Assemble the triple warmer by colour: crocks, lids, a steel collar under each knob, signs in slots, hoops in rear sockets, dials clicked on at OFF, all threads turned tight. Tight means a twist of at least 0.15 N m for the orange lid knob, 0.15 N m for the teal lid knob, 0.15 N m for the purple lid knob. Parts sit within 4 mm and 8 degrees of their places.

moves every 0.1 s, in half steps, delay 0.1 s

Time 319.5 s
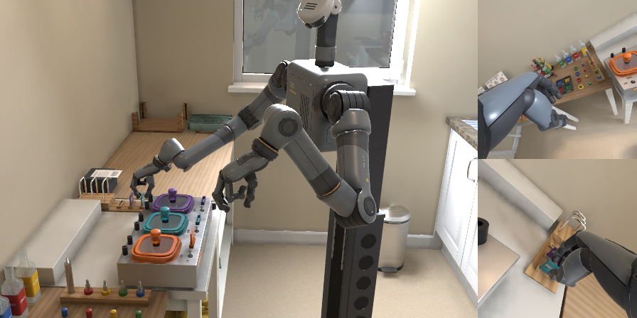C521 R408708695488599499401489500012t517532623i525561625m506559624r487540567e515643740 L501629517501600501596499527036t517480624i526427624m506427624r487460567e578647545

R500500500t500503500m500495500
Rt500503500i500495500
Rt500503500i500495500m500495500
Rt500503500i500495500m500496500
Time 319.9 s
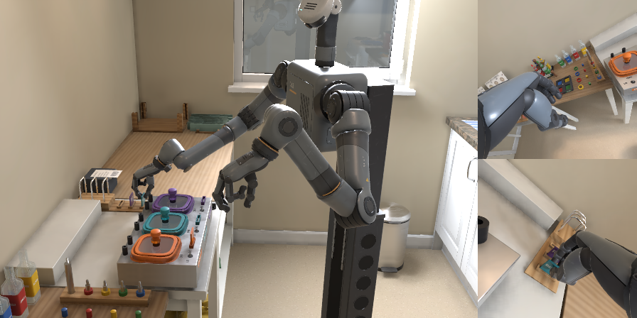C521 R408708695488599499401488500003t517535623i524555625m506554625r487540567e515643740 L501629517501600501596499527036t517480624i526427624m506427624r487460567e578647545

R500496500t500500501m500499500
R500480500t501509497i500496498m500497498r500500499
R502460500t502519493i499492496m500493495r500500497
R502442498t503526489i499490495m500489494
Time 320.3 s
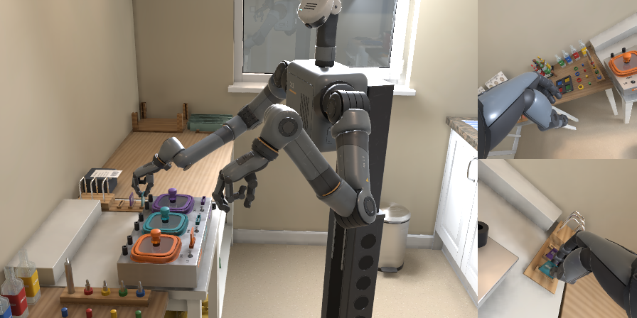C521 R408704695488599499401488500000t517537623i524554624m506553624r487540566e515641741 L501629517501600501596499527036t517480624i526427624m506427624r487460567e578647545

R507430493t503523490i499489495r500500497e496472528
R517418480498500500500t503523490i499487495m500488494r500500497
R531410466r500500497
R544416452498500500500r500500497
